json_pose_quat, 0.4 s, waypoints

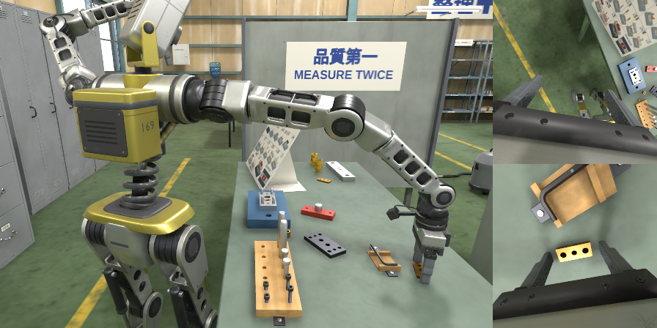R 141 -736 14, 0 0 -100, 100 7 0, 82. L 395 209 520, 28 -9 -96, -30 -96 0, 110. Base. Camera -664 -571 509, 89 35 -30, 37 -93 0
{"right": {"position": [0.141, -0.736, 0.014], "rotation": [0.002, -0.681, -0.733, 0.000], "gripper": 0.082}, "left": {"position": [0.395, 0.209, 0.520], "rotation": [0.024, 0.978, -0.148, 0.145], "gripper": 0.110}, "base": [0.000, 0.000, 0.000]}

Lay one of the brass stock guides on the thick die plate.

{"right": {"gripper": 0.042}}
